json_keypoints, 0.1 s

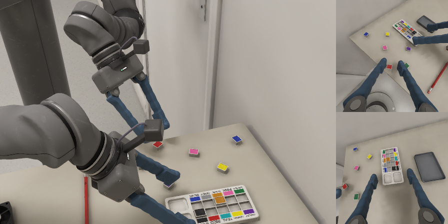R 644 -259 850, 47 46 -76, 70 -72 -1, 92. L 510 -127 853, 65 -8 -75, -12 -99 0, 34. Camera 854 -605 1350, -43 67 -61, 85 53 -2
{"right": {"points": [587.7, -313.9, 940.2, 604.9, -218.5, 850.0, 682.7, -299.0, 849.2]}, "left": {"points": [431.6, -117.6, 943.3, 506.5, -154.0, 852.6, 513.2, -100.0, 852.8]}}

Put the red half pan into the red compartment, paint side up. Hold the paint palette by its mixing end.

{"right": {"points": [587.2, -313.7, 940.3, 604.5, -218.3, 850.1, 682.3, -298.9, 849.2]}, "left": {"points": [431.3, -117.5, 942.3, 506.0, -154.2, 851.7, 512.8, -100.2, 851.7]}}
